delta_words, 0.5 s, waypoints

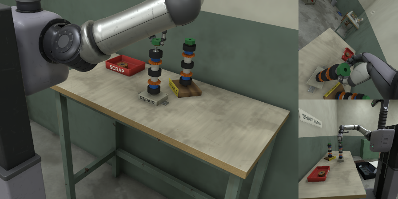R 45 356 1078, 1 100 -1, -61 1 79, 34, tips 13 15 104, 20 61 106, 6 62 105, -8 35 47. Base. Camera 1396, 2 48 87, 100 -4 0

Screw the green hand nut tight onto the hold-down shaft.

R left 3 down 2 away 6 tipaway 0 close 15t501512498i498494499m500494498r500501500 B500500500
